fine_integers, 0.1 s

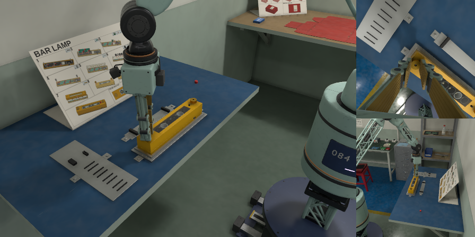R 556 -532 867, 0 0 -100, -87 -50 0, 23. Base. Camera 1060 -37 1408, -66 -49 -58, -60 80 0
55646,-53164,86706,27209,-15675,-5,2307,0,0,0

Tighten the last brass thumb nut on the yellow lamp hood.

55655,-53169,86712,24103,-20123,-9,34,-12,16,4
